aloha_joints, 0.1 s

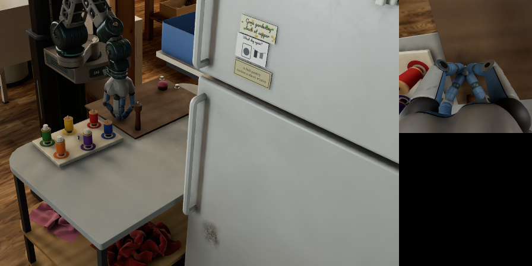R joints 51 -49 19 119 0 42 -41, 505 -139 30, 0 0 -100, 77 64 0, 14, tips 0 -16 157, 16 0 157, 0 16 157, -17 0 157. Torso joints 530. Camera 1808 -1103 988, -57 62 -54, 70 71 7
[0.882, -0.851, 0.330, 2.069, 0.001, 0.740, -0.723, 0.08, 0.000, -0.016, 0.157, 0.016, 0.000, 0.157, 0.000, 0.016, 0.157, -0.017, 0.000, 0.157, 0.530]

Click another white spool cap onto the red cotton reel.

[0.882, -0.851, 0.330, 2.069, 0.001, 0.740, -0.723, 0.00, 0.000, -0.017, 0.157, 0.015, 0.000, 0.157, 0.000, 0.015, 0.158, -0.016, 0.000, 0.158, 0.530]
